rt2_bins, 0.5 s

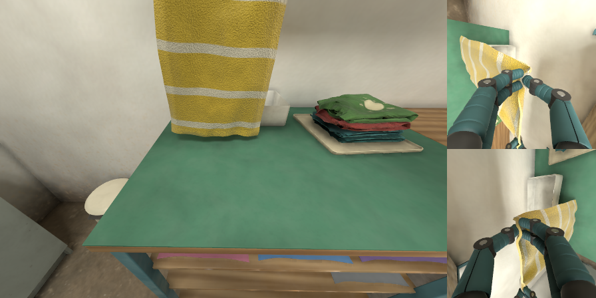R 561 -114 426, 77 0 -64, -64 -1 -77, 0, tips 0 -9 145, 12 3 146, -12 4 147. L 562 96 426, 77 1 -64, 64 0 77, 0, tips 0 10 144, 12 -4 146, -12 -5 146. Base. Head 0 36. Camera 196 0 258, 81 0 -58, 0 -100 0

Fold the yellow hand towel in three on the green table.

0 159 116 130 128 115 128 255 128 128 128 128 128 128 128 128 128 159 116 131 128 116 128 255 128 128 128 128 128 128 128 128 128 128 128 128 128 128
